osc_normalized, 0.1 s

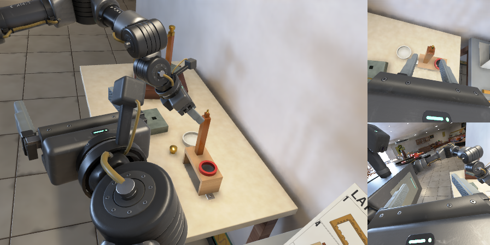R 338 -155 1314, -20 98 -7, 98 19 -5, 110. L 688 137 1037, 68 -1 -73, -2 -100 0, 55. Base. Camera 323 -519 1567, 36 71 -61, 92 -36 13

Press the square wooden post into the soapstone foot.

[0.000, 0.000, 0.000, 0.000, 0.000, 0.000, -1.00, 0.040, -0.006, -0.043, 0.000, 0.000, 0.000, 0.00, 0.000, 0.000, 0.000]
